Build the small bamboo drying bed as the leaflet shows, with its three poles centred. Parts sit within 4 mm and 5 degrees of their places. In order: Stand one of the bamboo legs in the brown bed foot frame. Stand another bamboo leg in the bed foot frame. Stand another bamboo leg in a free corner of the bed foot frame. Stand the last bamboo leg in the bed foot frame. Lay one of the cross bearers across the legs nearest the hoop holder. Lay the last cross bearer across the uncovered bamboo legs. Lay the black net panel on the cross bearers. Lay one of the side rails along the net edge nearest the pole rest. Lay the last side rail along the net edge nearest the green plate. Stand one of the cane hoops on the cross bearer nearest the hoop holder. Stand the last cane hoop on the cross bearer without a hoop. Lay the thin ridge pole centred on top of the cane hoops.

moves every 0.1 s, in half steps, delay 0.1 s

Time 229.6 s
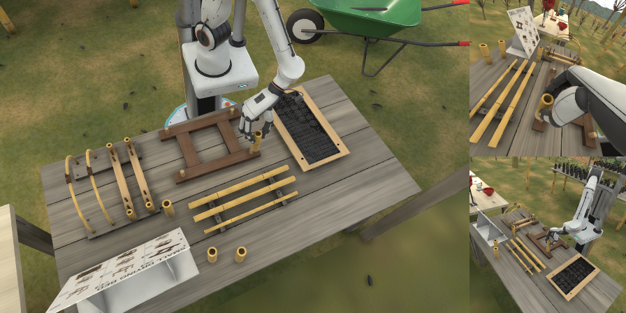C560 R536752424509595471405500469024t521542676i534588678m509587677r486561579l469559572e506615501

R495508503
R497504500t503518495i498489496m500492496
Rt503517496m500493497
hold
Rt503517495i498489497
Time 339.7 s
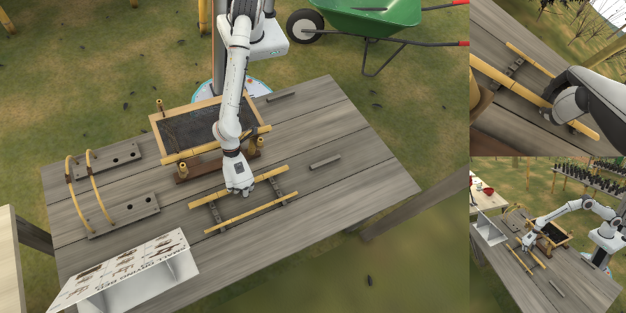C560 R524783381498600507542507409017t522548676i534586678m509586678r486557588l470557578e519662492

R499446504r500501496l500501497
R498422506
R495402509498500499500r499501496l500501497
R491396518
R486396524498500499500
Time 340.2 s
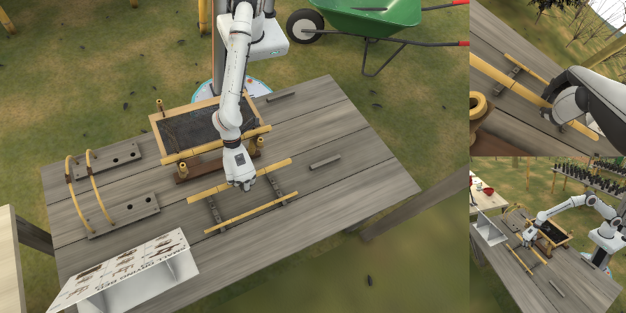C560 R523761383498600505542505409017t522547676i533586678m509586678r486558581l469559573e519650500

R484402530498500499500r500502498l500501499
R481406536498500499500
R477408543
R472412549500500500500r499502499
R467418555498500499500
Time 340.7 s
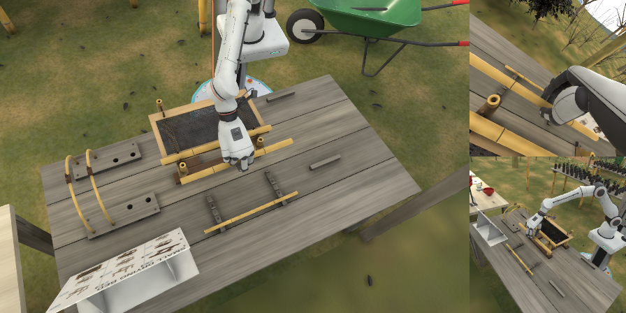C560 R518738391499600503541503409017t522547676i533586678m509586678r486560580l469560572e519634515

R464422561
R462428564500500497500
R461434569
R456440575500500500500
R452446580500502500500
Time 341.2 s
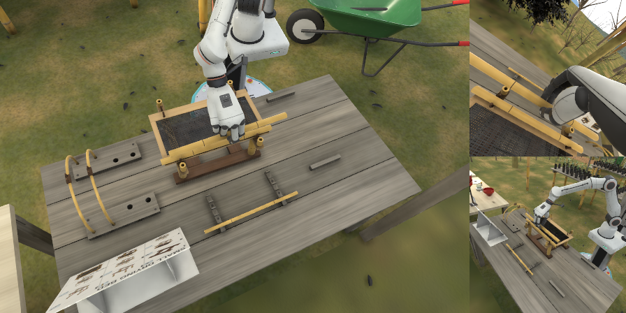C560 R508718408500600500541500409017t522547676i533586678m509586678r485561579l469560572e518622534

R450456583500502497500
R449462587
R449474587500500500500
R449484587500500500500
R448498589501500498500
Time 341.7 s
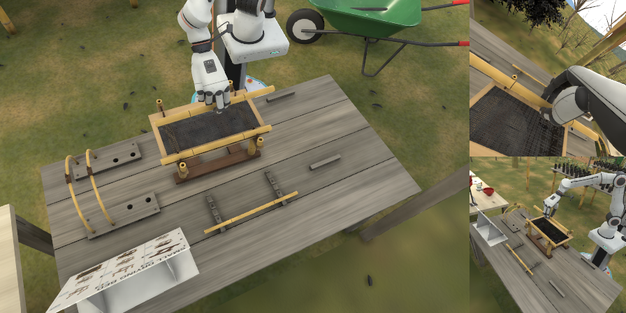C560 R495709431501600497540496408017t522547676i533586678m509586678r485561579l469560572e520615553

R447510586501500498500
R449528584501500498500
R454544578500500500500
R459564567500500500500
R466576552
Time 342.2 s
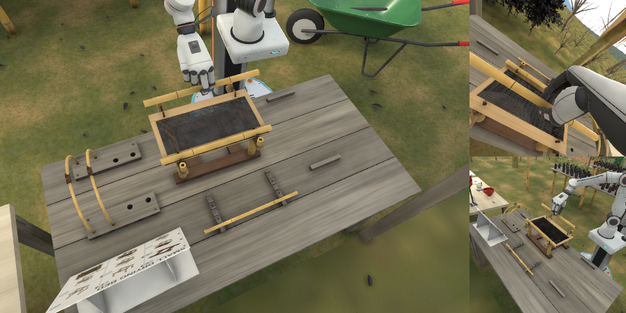C560 R481717455503600494539493408017t522547676i533586678m509586678r485561579l469560572e521614561

R477580535501500498500
R488570521
R495550509
R499532504
R502518501
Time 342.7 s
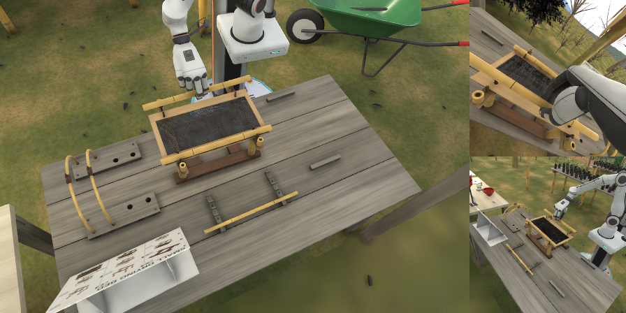C560 R477733461504600494539493408017t522547676i533586678m509586678r485561579l469560572e515615556

hold
R502498501
hold
R502498501499500502500
R502502501
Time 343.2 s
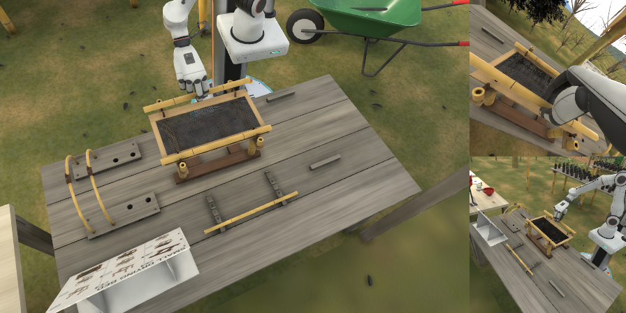C560 R477735461503600494539493408017t522547676i533586678m509586678r485561579l469560572e516615556

R500508503499500502500
R499510502499502502500
R500510500499502502500
R502510501499500502500
R502510501
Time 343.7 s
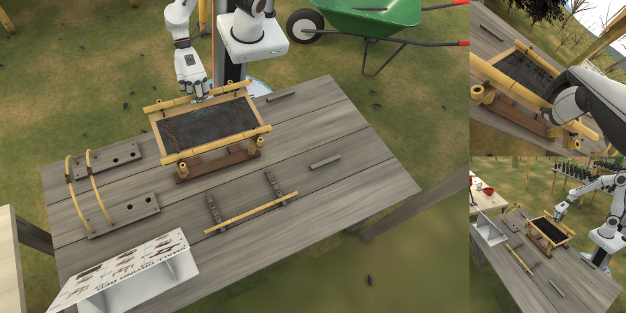C560 R477738461502600493539493408017t522547676i533586678m509586678r485561579l469560572e515615555

R502510501
R502508501
R502508501
R500510500
R500510500
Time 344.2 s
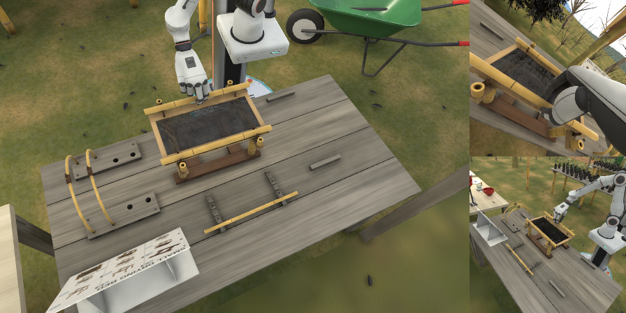C560 R477741461502600493539493408017t522547676i533586678m509586678r485561579l469560572e514616554

R502508501
R502508501t501523492i499489497m499487494
R502510501
R502510501
R500510503
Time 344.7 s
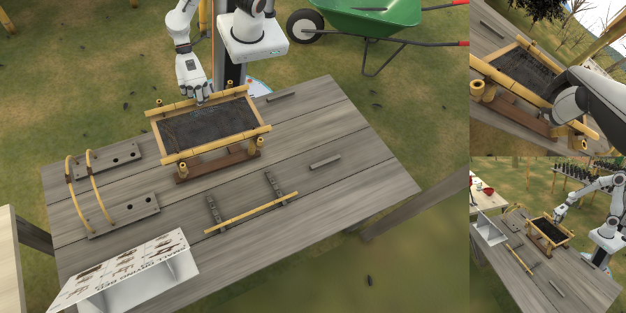C560 R477744461502600493539493408017t522547676i534586678m509586678r485561579l469560572e513617553

R499510502
R500506500
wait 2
Rt500517495i498493498m499491496
R502498501t500505499i500498499m500497499
Rt500499500i500501500m500501500
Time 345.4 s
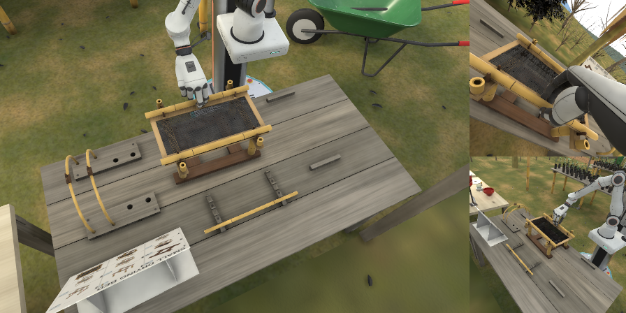C560 R477745461502600493538493408018t522547676i534586678m509586678r485561579l469560572e512617552

Rt500499500i500501500m500501500
Rt500499500i500502500m500502500
Rt500498500i500502500m500502500
Rt500495500i500506500m500506500r500499502l500499502
Rt500494500r500498506l501497504
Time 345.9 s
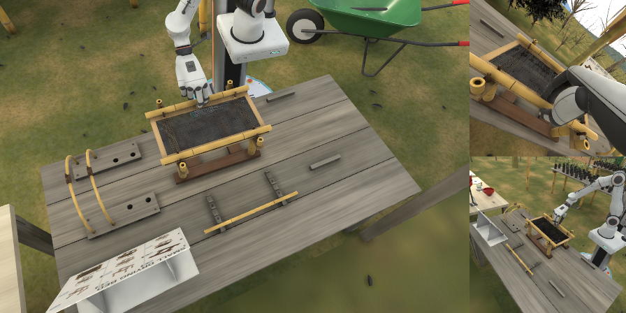C560 R477745461502600493539493408026t522543677i534590678m509590678r485561580l468560573e512617552

Rt500497500r501495507l501497508
R501500498r500498508l501499504
Rl501500502
Rr500501505l501500502
Rr500500503
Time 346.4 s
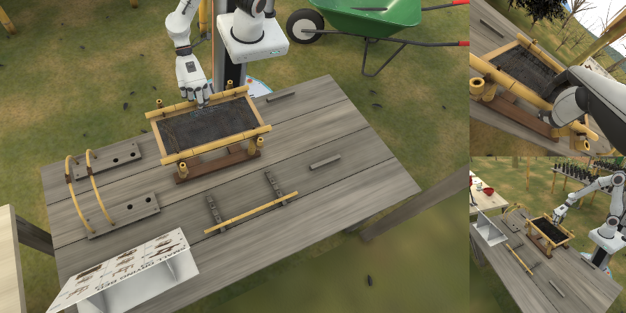C560 R477746461502600493539493408033t521540677i534594678m509594678r486557591l469557580e512617552

Rr500500503l500500502
R502490501t500502500i499499500m499498500r500500502l501499504
R502474501t500506499i499497500m499496499r500500499l501499502
R502454501t500502500i500499500m500498500r500500501l501499502
R502436501t500499500i500499500
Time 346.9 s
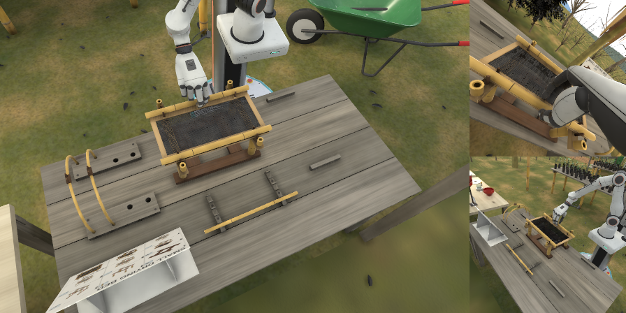C560 R477740461502600493539493408026t522544676i533592678m509591678r486557592l470556584e514616554

R500442500
R500468500
R500490500
hold
hold
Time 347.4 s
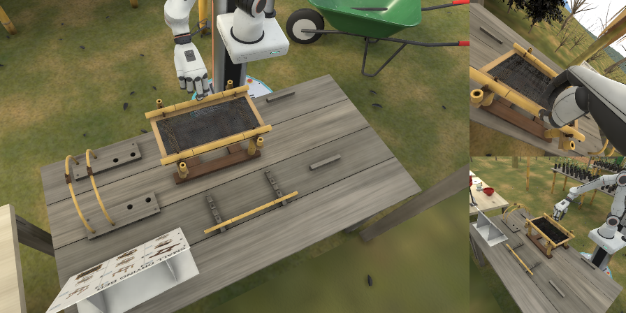C560 R477732461502600493539493408029t521541676i534592678m509591678r486557594l470555584e517615558

hold
B500498500
B501494500
B501488500
B502480500
B503473500
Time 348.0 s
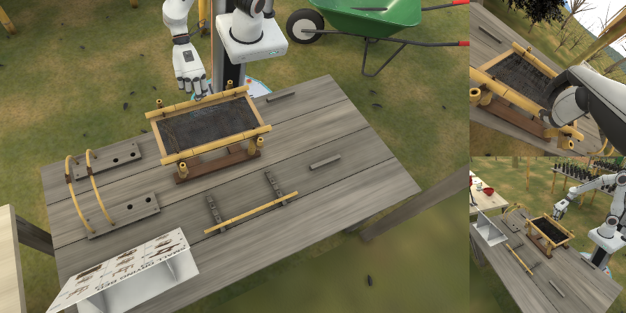C560 R474732459501600493539493408029t521541676i534592678m509591678r486557594l470555584e513615556

B504467500
B504462500
B505456501
B505451501
B506446500
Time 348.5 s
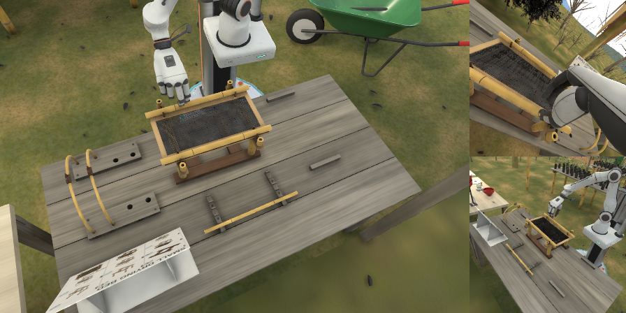C560 R455732450502600493539493408029t521541676i534592678m509591678r486557594l470555584e492615546

B506442500
B507439500
B507436501
B507433501
B507432500
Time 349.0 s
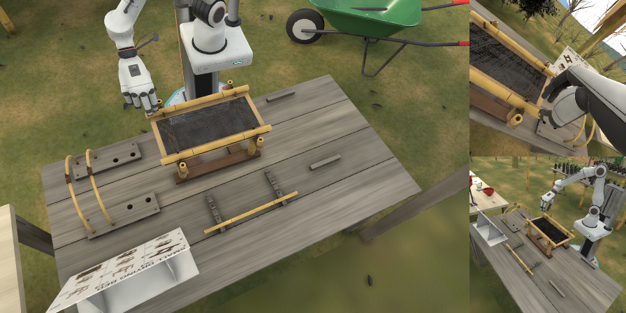C560 R425732436502600493539493408029t521541676i534592678m509591678r486557594l470555584e461615532

B508428500
B508429501
B508430501
B507430500
B507431500
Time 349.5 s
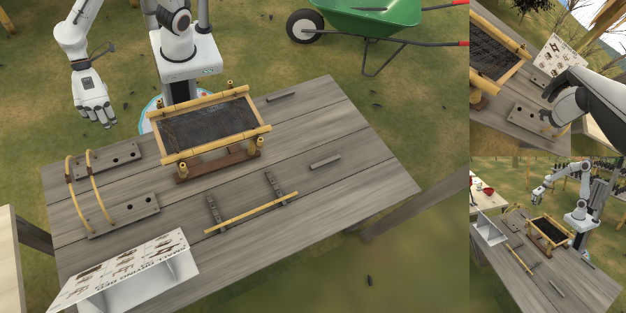C560 R389732419502600493539493408029t521541676i534592678m509591678r486557594l470555584e425615515

B507432500
B507437500
B507438501
B507441501
B506447500
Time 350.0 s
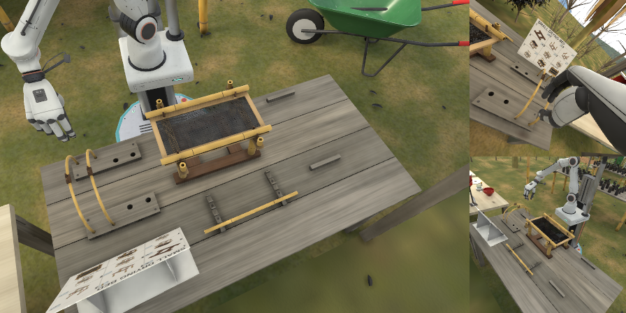C560 R354732402502600493539493408029t521541676i534592678m509591678r486557594l470555584e393615500

B505451500
B504457500
R503498502 B504462500
B504468500
B503475501
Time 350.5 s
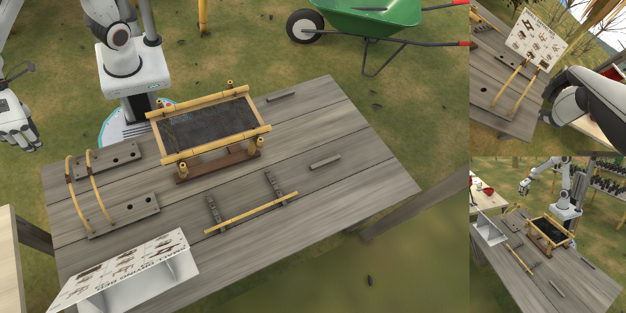C560 R334732393502600493539493408029t521541676i534592678m509591678r486557594l470555584e372615490

B502481501
B501487500
B500493499
hold
hold
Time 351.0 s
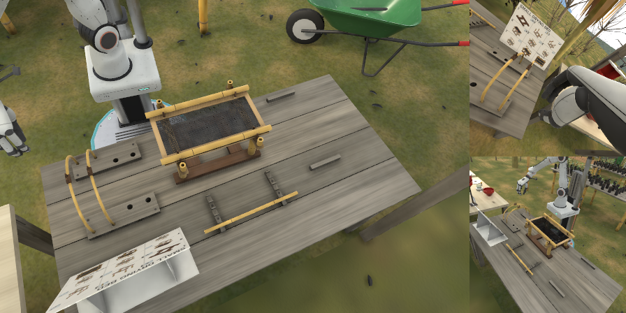C560 R327732390502600493539493408029t521541676i534592678m509591678r486557594l470555584e367615488

hold
hold
R503494500
R504488498
R507484498
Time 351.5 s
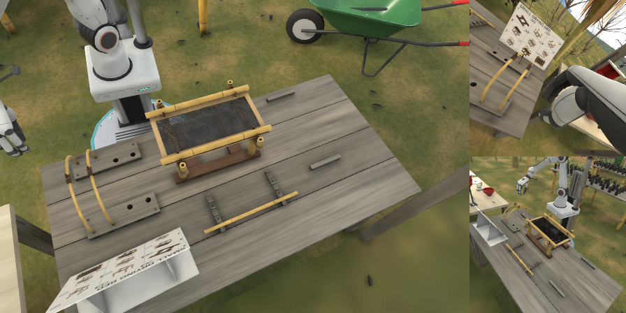C560 R328732390502600493539493408029t521541676i534592678m509591678r486557594l470555584e367615488

R512482494500496500500
R527480485499486502500
R537480479498476503500
R539486480496470502500
R534492483496466502500
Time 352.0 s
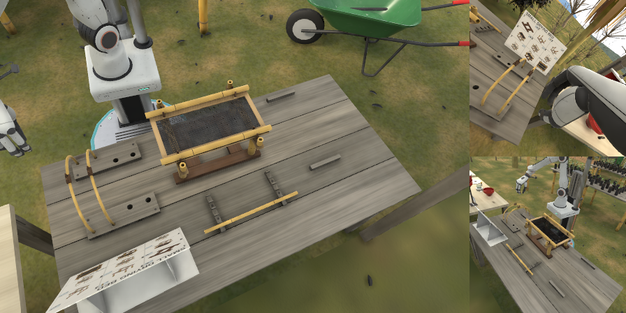C560 R334727386501600492551493414029t521541676i534592678m509591678r486557594l470555584e368615487

R528494484496466502500
R526496483496466502500
R527498485496466502500
R528498487496466502500
R527496485496466502500
